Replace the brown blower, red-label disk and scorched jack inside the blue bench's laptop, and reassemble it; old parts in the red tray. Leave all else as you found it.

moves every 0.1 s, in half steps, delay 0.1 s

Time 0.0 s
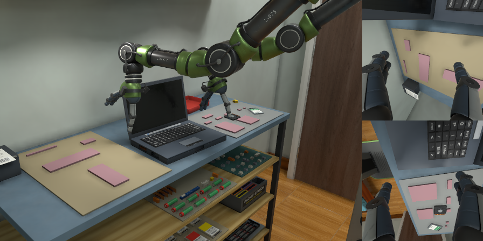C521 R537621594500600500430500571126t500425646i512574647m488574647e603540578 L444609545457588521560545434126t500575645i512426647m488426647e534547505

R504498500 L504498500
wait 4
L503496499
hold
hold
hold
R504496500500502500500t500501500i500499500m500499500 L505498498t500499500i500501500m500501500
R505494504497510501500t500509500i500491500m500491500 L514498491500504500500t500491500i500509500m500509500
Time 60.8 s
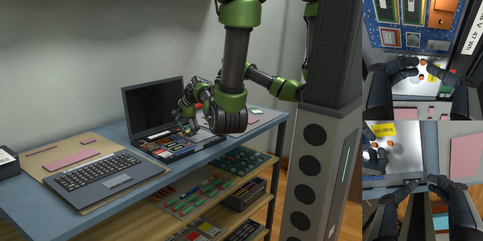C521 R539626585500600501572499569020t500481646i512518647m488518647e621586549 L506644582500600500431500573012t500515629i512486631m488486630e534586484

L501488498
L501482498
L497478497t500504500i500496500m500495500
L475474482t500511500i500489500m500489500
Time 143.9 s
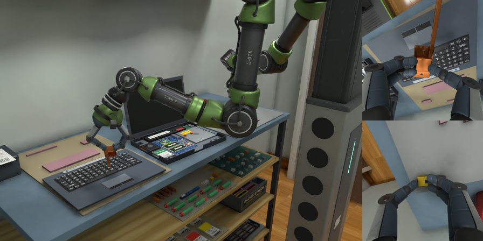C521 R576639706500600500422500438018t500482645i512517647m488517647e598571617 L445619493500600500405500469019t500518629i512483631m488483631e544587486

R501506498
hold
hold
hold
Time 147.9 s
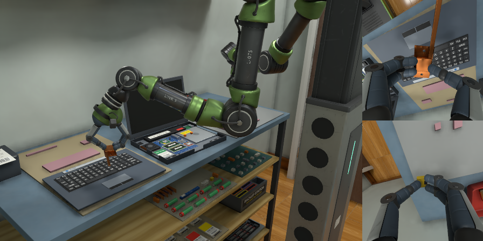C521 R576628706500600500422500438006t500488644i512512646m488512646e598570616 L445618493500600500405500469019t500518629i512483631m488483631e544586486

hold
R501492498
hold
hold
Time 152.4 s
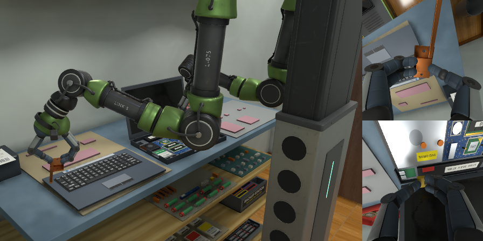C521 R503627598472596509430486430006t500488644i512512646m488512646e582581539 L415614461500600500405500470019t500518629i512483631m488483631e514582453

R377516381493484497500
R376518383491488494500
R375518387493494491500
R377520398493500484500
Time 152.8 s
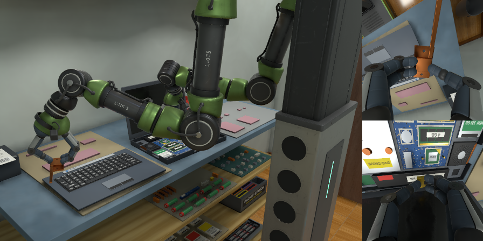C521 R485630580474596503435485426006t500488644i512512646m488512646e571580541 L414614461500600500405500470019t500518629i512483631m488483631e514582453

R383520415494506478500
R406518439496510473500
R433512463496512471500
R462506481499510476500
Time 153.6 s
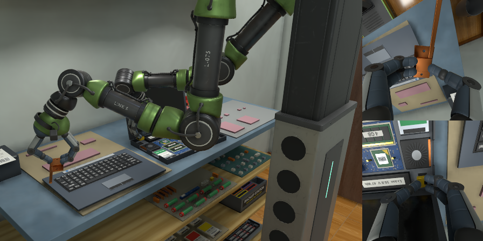C521 R460635563498600500428499431006t500488644i512512646m488512646e534563541 L414614461500600500405500470019t500518629i512483631m488482631e514582453

R502504501
R502504501
R502502501
hold
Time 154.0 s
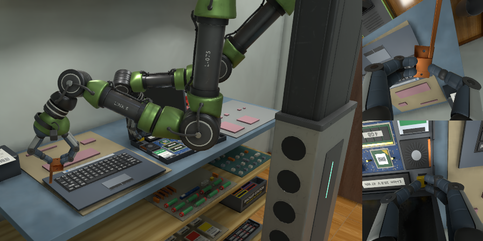C521 R460636563500600500427500431006t500488644i512512646m488512646e531561541 L414614461500600500405500470019t500518629i512483631m488483631e514582453

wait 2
R502504501499500502500
R500510500500500506500
R502514501500500511500
R504514500499500514500
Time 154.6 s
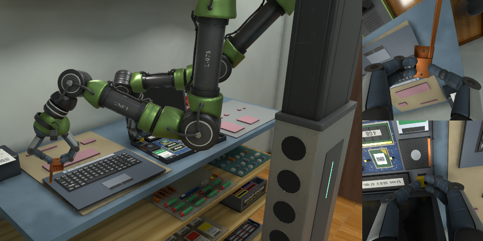C521 R460637563499600500427499431006t500488644i512512646m488512646e531561541 L414614461500600500405500470019t500518629i512483631m488483631e514582453

R508512501500500517500
R509510499500500517500
R508506501 Lm500504499
R504504500
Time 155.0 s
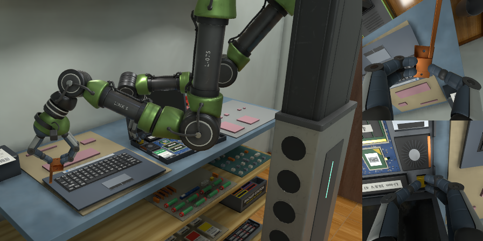C521 R460639563491600500428494431006t500488644i512512646m488512646e537565541 L414614461500600500405500470019t500518629i512483631m488483631e514582453

R504502501
R504500500
R506498500
R509498499
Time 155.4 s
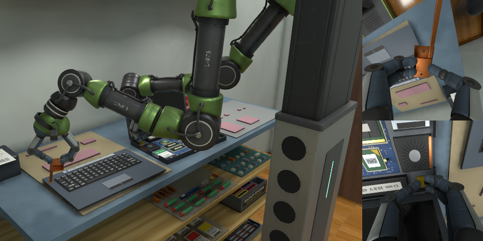C521 R460640563488599500428491431006t500488644i512512646m488512646e539566541 L414614461500600500405500470019t500518628i512482631m488482631e514582453

R506500500500500494500
R502502501499500487500
R498504499499500480500
R498504499500500478500
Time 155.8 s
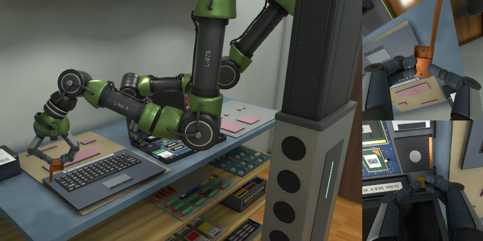C521 R460640563490600500428493431006t500489643i512512646m488512646e537565541 L414614461500600500405500470019t500518628i512482631m488482631e514582453

hold
hold
R504500500
hold
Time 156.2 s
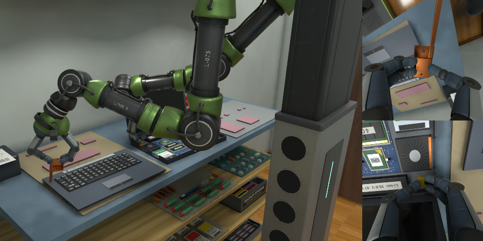C521 R460640563499600500428499431006t500489643i512512646m488512646e530560542 L414614461500600500405500470019t500518628i512482631m488482631e514582453

hold
Rt500511496i500490496m500489496 L506498507500502500500
R504500500501500498500t500505498i500495498m500495498 L512500513500504500500
Rt500498501i500501500m500501500 L518502524500508500500
R504496500t500493502i500505501m500505501 L524504533500510500500
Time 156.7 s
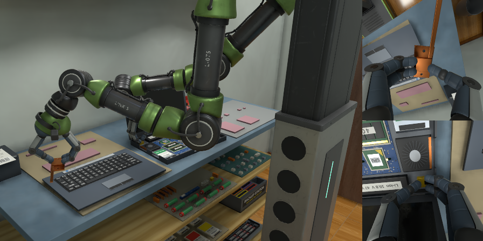C521 R460640563500600500428500431006t500489644i512512646m488512646e530560542 L415615462500600500404500471019t500518628i512482631m488482631e514582453

R504494500t500492502i500506501m500506501 L529506541500512500500
R504490501t500495501i500504501m500506501 L533508547500512500500
R502486501m500503500 L539508554500514500500
R502484501m500501500 L541508559500516500500
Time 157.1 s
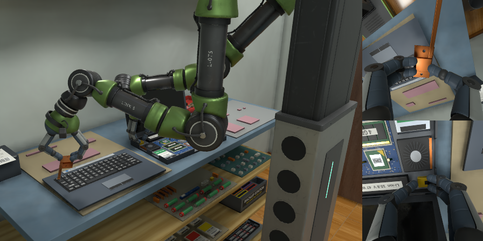C521 R460639563500600500428500431019t500482645i512517647m488518647e530560542 L420616469500600500403500477019t500518628i512482631m488482631e518582453

R503482499m500499500 L544510562500516500500
R503482499499500502500t500496500i500504500m500503500 L544508564500516500500
R504486500500502506500t500487500i500513500m500512500 L544510564500516500500
R506490500501504513500t500480500i500520500m500520500 L543508566500516500500
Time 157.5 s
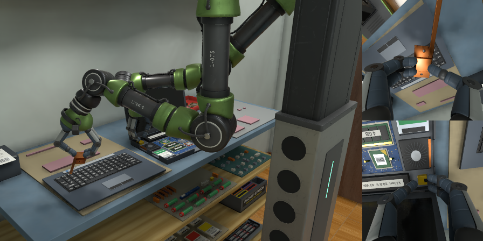C521 R460637563500600500428500431023t500479645i512519647m488519647e531560541 L427618479500600499401500487019t500518628i512482631m488482631e522582451

R508490501500508522500t500479500i500522500m500522500 L544508564500516500500
R513488501499512530500 L545508565500516500500
R519478501495524541500 L545508565502516501500
R529472503494536549500 L545508565502516501500
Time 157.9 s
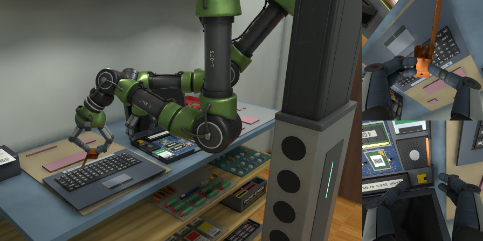C521 R461635563487599500425491435067t500458646i512541647m488541647e538566541 L433620490500600499400500496019t500518628i512482631m488482631e524581449

R538466506489550551500 L544506564500516500500i500506497m500505498
R546464509485556550500 L544508564500516500500
R552464514481562544500 L544508564500516500500
R557468520477564538500 L544508564500516500500
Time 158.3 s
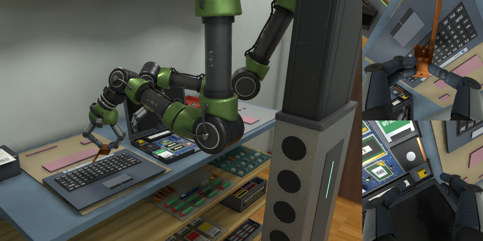C521 R466630564459591502416464459070t500456646i512543647m488543647e556575540 L441621501499600499400499505019t500518628i512482631m488482631e524581447

R561472524474568533500 L544508564500516500500
R566476528474568528500 L544508564500516500500
R572478530472570523500 L544508564500516500500
R575480534471570519500 L544506564500516500500
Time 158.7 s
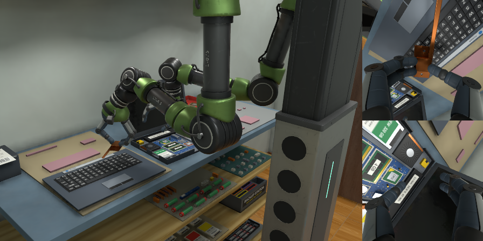C521 R474625567446584508416446494070t500456646i512543647m488543647e573580540 L447623510499600498401499513019t500518628i512482631m488482631e523581446

R576484536471572514500 L544508564501516498500
R575486538470572512500 L542508564501516498500
R576490541469572509500 L542508564501516498500
R576490542467572507500 L542508564500516500500
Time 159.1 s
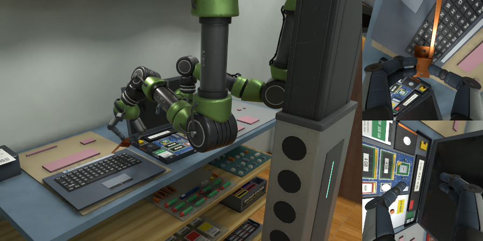C521 R488622574443580519431441541070t500456646i512543647m488543647e584582537 L455624523499600498403500524019t500518628i512482631m488482631e520582448

R578492543468572505500 L544510562500516500500
R578492543466572504500 L542510562502516501500
R578494543467572502500 L542510564502518501500
R575494544467570502500 L542510564500518500500
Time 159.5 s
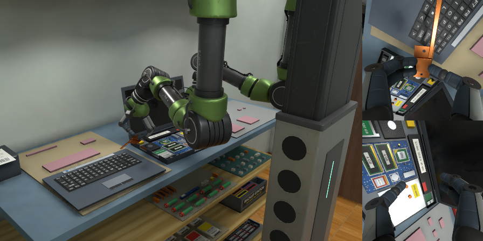C521 R501621582450583526458451576070t500456646i512543647m488543647e592582534 L462626533499600498406499533019t500518628i512482631m488482631e517582451

R575496544465570501500 L542512564500518500500
R573496544465570501500 L542512562500518500500
R573496544463570501500 L542514562500518500500
R572496541463570501500 L542512562501520498500
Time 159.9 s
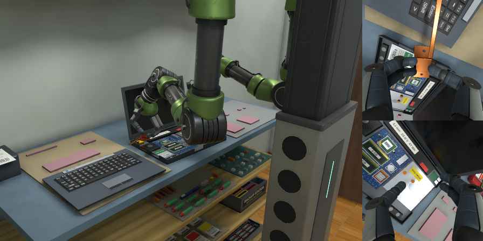C521 R514620590460588527494468595070t500456646i512543647m488543647e594582531 L469629544498600498410499543019t500518628i512482631m488482631e515582456

R571496543461568500500 L542514562501522498500
R571494543461568500500 L542516562500522500500
R569494542459566501500 L541518561500522500500
R569494542458566503500 L541520561500524500500
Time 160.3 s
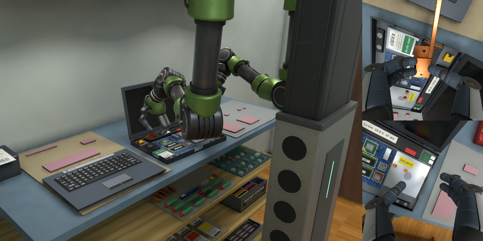C521 R526620597469593520533490594070t500456646i512543647m488543647e594582530 L476631555498600498416500554019t500518628i512482631m488482631e514581462

R568494540455566504500 L536520555500524500500
R566492539455564504500 L535522548500524500500
R562490535455558504500 L528520539500522500500
R554490532459552506500 L523520530501520498500
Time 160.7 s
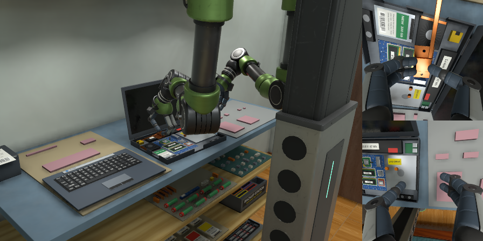C521 R536619603472596508562512578070t500456646i512543647m488543647e592582531 L481635563498600497423500563019t500518628i512482631m488482631e513580469

R543492523468538505500 L515514523503518499500
R529494514477526504500 L511512515502514501500
R517496507489514502500 L506508507502508501500
L504508501
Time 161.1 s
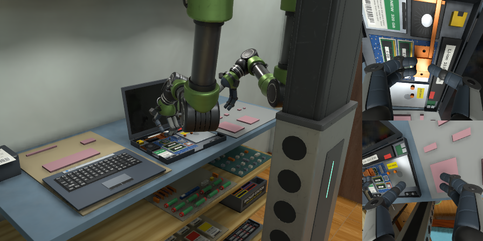C521 R544618607469595496578528556070t500456646i512543647m488543647e590582535 L484638568498600498430500571019t500518628i512482631m488482631e513580472

L501506498
hold
R499498497500500500500
hold
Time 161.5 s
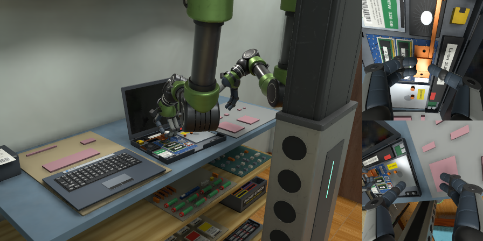C521 R545618608469595494580530553070t500456646i512543647m488543647e590582536 L485639569498600498431500572019t500518628i512482631m488482631e513580472

Lt500494497m500506497
hold
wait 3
R500500496 L498500495
hold
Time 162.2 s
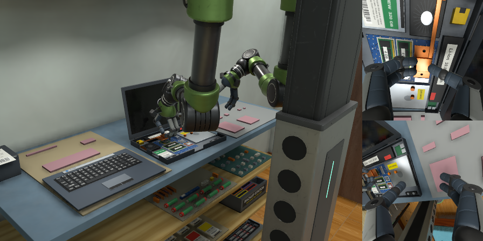C521 R545618608469595494580530553070t500456646i512543647m488543647e590582536 L485639569498600498431500572019t500518629i512482631m488482631e513580472

hold
L500498496
hold
hold
hold
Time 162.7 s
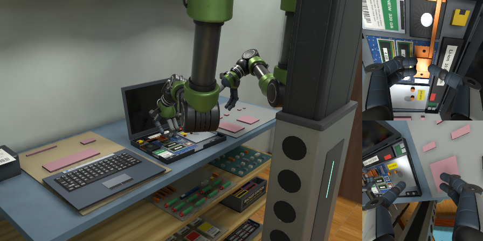C521 R545618607469595494580530553070t500456646i512543647m488543647e590582535 L484639568498600498431500572019t500518629i512482631m488482631e513580471

L501504498
L501508498499502497500
L501510498
L501508498
R499498497 L501508496
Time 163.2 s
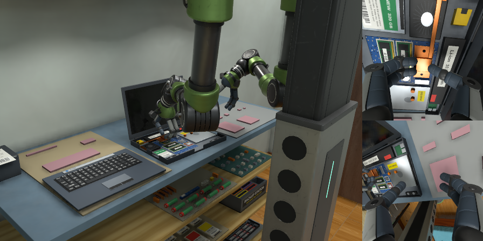C521 R545618607469595494580530553070t500456646i512543647m488543647e590582535 L484641568499600498431501573019t500518629i512482631m488482631e513580472

L501506498
L499506497
L499506497
L500506496
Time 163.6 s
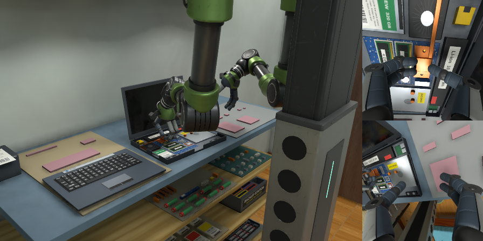C521 R544618607469595494580530553070t500456646i512543647m488543647e590582535 L485642568499600498432501573019t500518629i512483631m488483631e513580472

L501506496
L501506498
L501506498
hold
